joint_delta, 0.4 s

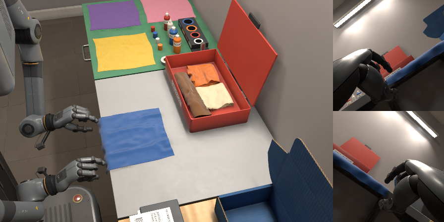R joints -17 29 -61 63 -122 -84 154, 278 -142 -6, 89 0 -46, 46 1 89, 26, tips 17 18 124, 26 76 125, 6 44 75, -13 40 66. L joints 13 26 -110 60 -82 -102 149, 286 75 -7, 87 -13 -47, -47 6 -88, 26, tips 17 -17 123, 26 -75 125, 6 -44 75, -13 -40 66. Torso joints 791. Base. Camera 300 -844 971, 20 67 -72, 96 -28 1

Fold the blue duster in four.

R507498502497503507500500t500500500i500500500m500500499r500501501 L506502504501503507502501t500500500i500499500m500500499r500500499 B500500500
